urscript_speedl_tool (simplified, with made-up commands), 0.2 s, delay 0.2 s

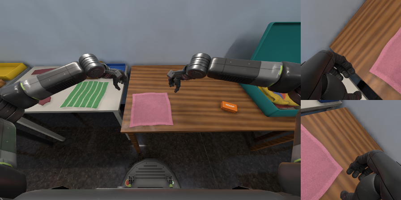R 135 413 418, 1 100 -3, -31 3 95, 36, tips 15 21 124, 21 72 126, 4 73 126, -12 73 122, -27 75 109. L -175 419 444, 1 100 2, -36 2 -93, 37, tips 15 -21 124, 21 -72 125, 4 -73 125, -13 -73 122, -28 -76 110. Base. Head 0 48. Camera 588, 0 78 62, 100 0 0

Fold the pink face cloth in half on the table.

right: speedl(in_tool([0.000, 0.091, 0.070, 0.03, -0.01, 0.13]), a=5)
right: rq_move(159)
right: set_thumb([0.000, 0.000, 0.000])
right: set_index([0.000, 0.000, 0.000])
right: set_middle([0.000, 0.000, 0.000])
right: set_ring([0.000, 0.000, 0.000])
right: set_little([0.000, 0.000, 0.000])
left: speedl(in_tool([0.035, -0.064, 0.068, -0.09, 0.00, -0.24]), a=5)
left: rq_move(157)
left: set_thumb([0.000, 0.000, 0.000])
left: set_index([0.000, 0.000, 0.000])
left: set_middle([0.000, 0.000, 0.000])
left: set_ring([0.000, 0.000, 0.000])
left: set_little([0.000, 0.000, 0.000])
set_base([0.000, 0.000, 0.00])
set_head([0.00, 0.00])
